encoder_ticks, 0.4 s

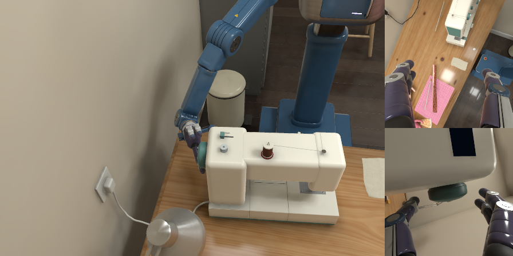R joints 78 30 45 134 -95 -150, 714 -412 228, 84 41 37, -33 -16 93, 112, tips 0 -67 145, 12 65 147, -12 59 147. L joints 172 9 92 11 -61 14, 565 209 551, 31 -30 -90, -91 -38 -19, 126, tips 0 75 145, 12 -74 147, -12 -74 147. Torso joints 774. Camera 1339 -217 1099, -62 -20 -76, -21 97 -9
2931,2386,2562,3577,965,343,112,0,-67,145,12,65,147,-12,59,147,4003,2151,3091,2171,1351,2203,126,0,75,145,12,-74,147,-12,-74,147,774

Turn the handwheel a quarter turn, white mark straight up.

2927,2451,2615,3575,921,340,126,0,-77,145,12,74,147,-12,74,146,4003,2151,3091,2171,1351,2204,126,0,75,145,12,-74,147,-12,-74,147,774
